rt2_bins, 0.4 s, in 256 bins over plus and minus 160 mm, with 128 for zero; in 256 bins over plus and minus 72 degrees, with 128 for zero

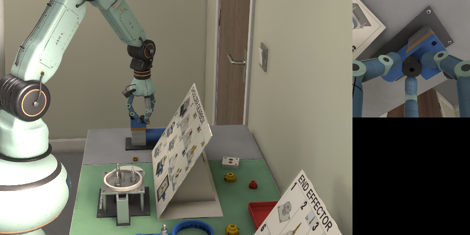R 414 185 123, 1 0 -100, -2 100 0, 33, tips 0 -24 147, 21 12 146, -21 12 147. Base. Camera -162 -1460 878, 36 84 -40, 92 -39 0

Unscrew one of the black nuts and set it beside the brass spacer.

0 128 128 128 128 128 39 196 128 128 128 128 128 128 128 128 128 128 128 128
